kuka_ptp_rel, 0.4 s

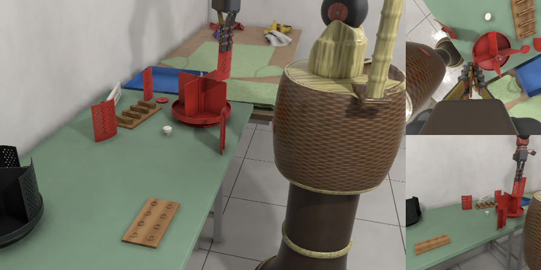R joints 31 -6 29 119 1 38 -78, 369 -196 313, 1 0 -100, 74 -68 0, 2. Torso joints 398. Base. Camera 376 1228 699, 4 -89 -46, -100 -5 1

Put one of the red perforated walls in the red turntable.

PTP_REL {A1 0.17, A2 0.18, A3 0.44, A4 0.19, A5 0.04, A6 -0.86, A7 -0.21}
GRIP(0.0)
